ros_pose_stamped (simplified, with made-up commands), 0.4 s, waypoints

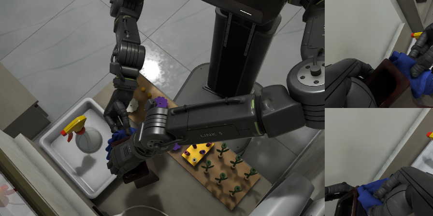R 532 -71 1085, 60 79 -8, 64 -54 -55, 8, tips 11 26 106, 17 47 107, 2 47 107, -11 39 103, -24 40 92. L 576 -17 1090, -5 5 -100, -73 68 8, 55, tips 14 -6 104, 17 -74 105, 3 -73 106, -10 -73 103, -23 -76 91. Base. Camera 687 201 1912, -29 -25 -92, -52 85 -6
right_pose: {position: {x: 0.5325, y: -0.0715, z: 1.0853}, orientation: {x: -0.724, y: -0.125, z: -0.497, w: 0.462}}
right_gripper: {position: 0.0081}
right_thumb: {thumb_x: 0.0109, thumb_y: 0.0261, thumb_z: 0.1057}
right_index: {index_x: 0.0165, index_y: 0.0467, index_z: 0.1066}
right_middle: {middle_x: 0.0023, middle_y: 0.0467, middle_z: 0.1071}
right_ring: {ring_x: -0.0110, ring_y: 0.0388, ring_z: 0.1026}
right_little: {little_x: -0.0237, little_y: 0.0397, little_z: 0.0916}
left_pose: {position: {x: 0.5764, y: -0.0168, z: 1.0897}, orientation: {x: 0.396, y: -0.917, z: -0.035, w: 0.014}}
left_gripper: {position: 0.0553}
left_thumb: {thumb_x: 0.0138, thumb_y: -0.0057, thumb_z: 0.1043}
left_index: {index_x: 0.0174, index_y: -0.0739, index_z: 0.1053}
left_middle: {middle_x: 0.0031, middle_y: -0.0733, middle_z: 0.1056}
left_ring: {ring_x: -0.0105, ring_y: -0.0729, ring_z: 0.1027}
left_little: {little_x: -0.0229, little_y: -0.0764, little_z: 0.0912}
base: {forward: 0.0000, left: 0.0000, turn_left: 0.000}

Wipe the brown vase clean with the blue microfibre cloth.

right_pose: {position: {x: 0.5414, y: -0.0507, z: 1.0163}, orientation: {x: -0.723, y: -0.123, z: -0.500, w: 0.460}}
right_gripper: {position: 0.0000}
right_thumb: {thumb_x: 0.0145, thumb_y: 0.0485, thumb_z: 0.0989}
right_index: {index_x: 0.0166, index_y: 0.0332, index_z: 0.1018}
right_middle: {middle_x: 0.0038, middle_y: 0.0381, middle_z: 0.1030}
right_ring: {ring_x: -0.0105, ring_y: 0.0379, ring_z: 0.1018}
right_little: {little_x: -0.0235, little_y: 0.0405, little_z: 0.0916}
left_pose: {position: {x: 0.5764, y: -0.0169, z: 1.0914}, orientation: {x: 0.401, y: -0.915, z: -0.035, w: 0.013}}
left_gripper: {position: 0.0407}
left_thumb: {thumb_x: 0.0154, thumb_y: -0.0470, thumb_z: 0.0933}
left_index: {index_x: 0.0171, index_y: -0.0503, index_z: 0.1023}
left_middle: {middle_x: 0.0035, middle_y: -0.0610, middle_z: 0.1035}
left_ring: {ring_x: -0.0101, ring_y: -0.0692, ring_z: 0.1023}
left_little: {little_x: -0.0236, little_y: -0.0759, little_z: 0.0916}
base: {forward: -0.0002, left: -0.0002, turn_left: 0.000}
